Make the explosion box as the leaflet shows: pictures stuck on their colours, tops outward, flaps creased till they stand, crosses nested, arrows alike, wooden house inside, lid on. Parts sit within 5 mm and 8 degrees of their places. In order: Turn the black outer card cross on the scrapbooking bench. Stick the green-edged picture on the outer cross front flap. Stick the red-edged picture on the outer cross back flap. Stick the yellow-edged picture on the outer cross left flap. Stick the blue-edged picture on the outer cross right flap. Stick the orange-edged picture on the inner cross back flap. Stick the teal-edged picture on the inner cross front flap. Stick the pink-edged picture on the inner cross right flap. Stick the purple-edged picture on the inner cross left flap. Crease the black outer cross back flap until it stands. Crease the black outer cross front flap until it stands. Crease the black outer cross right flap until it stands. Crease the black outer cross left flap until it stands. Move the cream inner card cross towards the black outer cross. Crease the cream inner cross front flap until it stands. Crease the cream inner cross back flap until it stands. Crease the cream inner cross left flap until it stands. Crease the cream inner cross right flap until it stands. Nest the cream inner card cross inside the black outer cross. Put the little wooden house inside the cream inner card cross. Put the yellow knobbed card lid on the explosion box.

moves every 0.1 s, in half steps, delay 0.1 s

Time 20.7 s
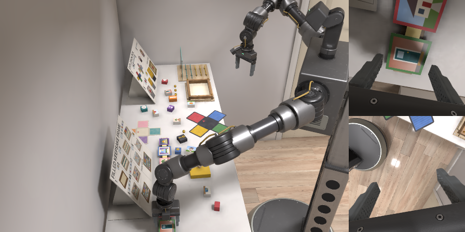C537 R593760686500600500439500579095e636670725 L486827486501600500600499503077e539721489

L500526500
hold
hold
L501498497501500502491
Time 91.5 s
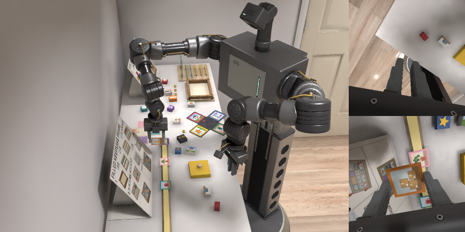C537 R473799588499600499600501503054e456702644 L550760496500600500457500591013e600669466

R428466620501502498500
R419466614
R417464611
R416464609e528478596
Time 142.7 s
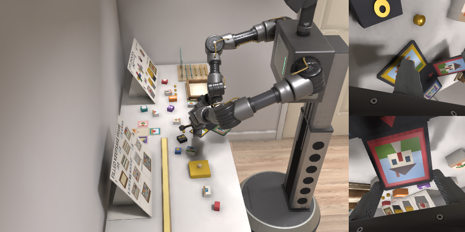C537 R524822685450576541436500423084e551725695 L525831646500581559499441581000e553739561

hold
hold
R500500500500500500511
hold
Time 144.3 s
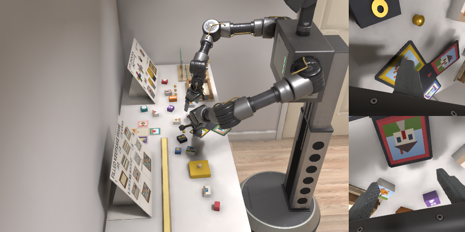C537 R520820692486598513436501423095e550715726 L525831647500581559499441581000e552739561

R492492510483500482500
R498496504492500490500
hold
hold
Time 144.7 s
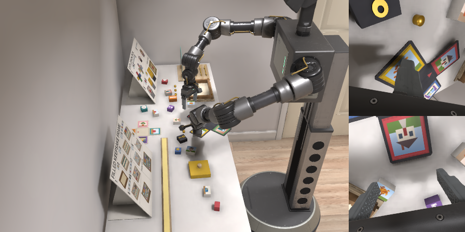C537 R518819694500600501436500423095e552715731 L525831647500581559499441581000e553739561

hold
R500516500500500500460 L502502498
R502534498500500500460 L504504496
R504552496500502500460 L504504494
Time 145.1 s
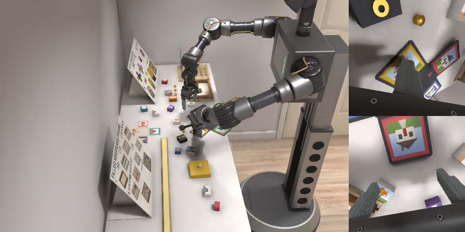C537 R518821693500600500436500423095e552715731 L525831646500581559500441581000e553739561

R502560496500502500460 L504504494
R502556498498500500460e502536484
R500542500500500500461
R500522500500500500500
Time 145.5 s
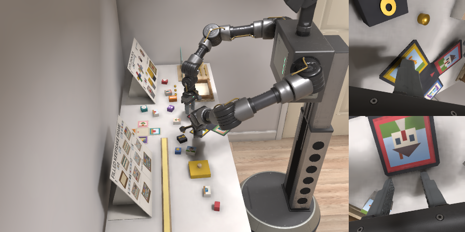C537 R519832693501600500436500423038e552723728 L526832645500581559499441581000e553740560

hold
R506500496
R512498492 L500500500
R512496492 L500508500
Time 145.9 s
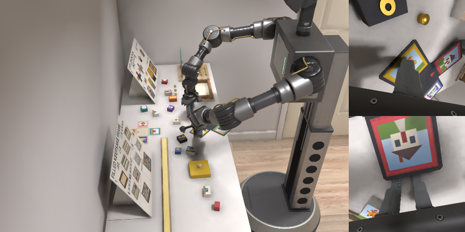C537 R519834693501600500436500423020e552725727 L526832645500581559499441581000e553740560

R506490494 L500514500
R508474492
R514456488 L500506500
R521446481
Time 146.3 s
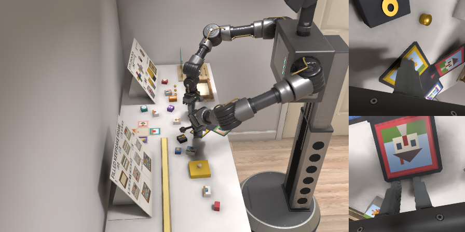C537 R521831691500600500436500423020e552724728 L526833645500581559500441581000e553741560

R529448473
R541458463
R553466455
R555472452
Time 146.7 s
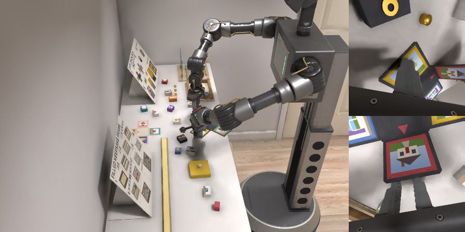C537 R528820685500600500436500423020e551717730 L526833645500581559500441581000e553741560

R555480454e493486478
R553494455
R555508454500500500500
R551524457
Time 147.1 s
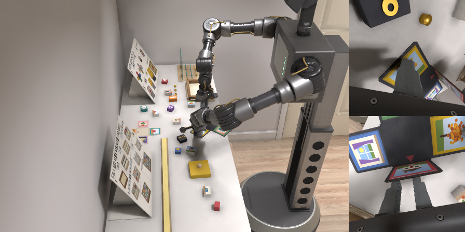C537 R540817675500600500436500423020e550714726 L526833645500581559500441581000e553741560

R547536463
R535540471
R523536479
R514526488
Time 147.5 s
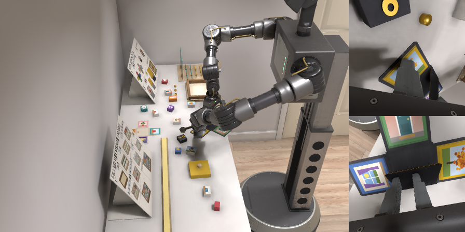C537 R548823668500600500436500423020e550721720 L526833645500581559500441581000e553741560

R508516494
hold
R500502500
hold
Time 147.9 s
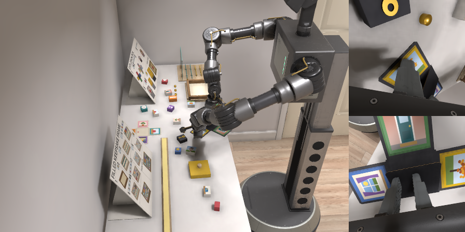C537 R550827667500600500436500423020e550724718 L526833645500581559500441581000e553741560

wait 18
R500502498500502500500
R502502496500504500500
R502500496500504500500
hold
hold
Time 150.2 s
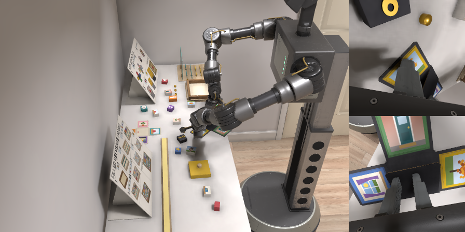C537 R551827666500600500434500425020e550725717 L526833645500581559500441581000e553741560

hold
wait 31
R498498502
R494484506
R488466510
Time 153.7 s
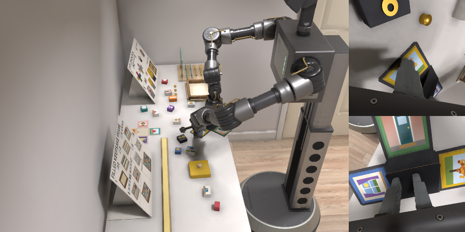C537 R551826666500600500434500425020e550724717 L526833645500581559500441581000e553741560

R478450517
R475444523498500498500
R480454517494500492500
R490468508488500484500
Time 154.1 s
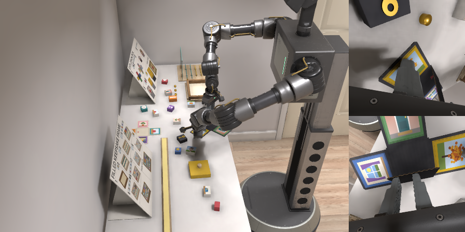C537 R547817669500600499434500425020e550717722 L526833645500581559500441581000e553741560

R496478504485500482500e507484538
R496480502485500482500
R498490500490500488500
R498500500
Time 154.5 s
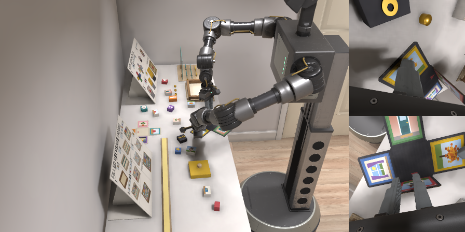C537 R546811670512599489434500425020e551714729 L526833645500581559500441581000e553741560

R496510504
R490512508
R480508517
R475504523
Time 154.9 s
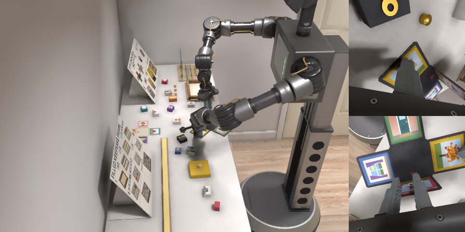C537 R545813671513598488434500425020e551715730 L526833645500581559500441581000e553741560

R479500519
R490498508 L500504500
R498484502 L500492500
R500472498 L500480500
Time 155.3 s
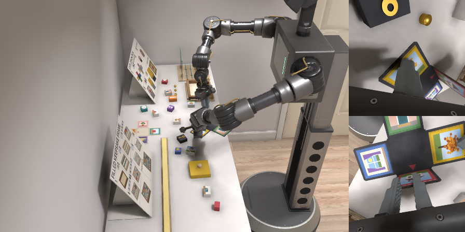C537 R541813675513598488434500425020e552714732 L526833645500581559499441581000e553741560

R500478498 L500480500
R502492500
hold
R500500500
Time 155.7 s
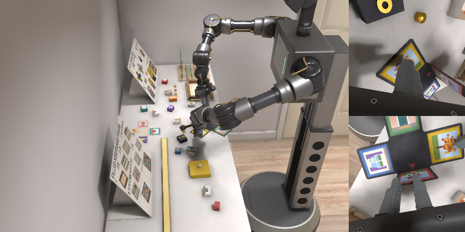C537 R541809674513598488434500425020e552712733 L526830645500581559499441581000e553739559

hold
hold
hold
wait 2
R502500498498484502500
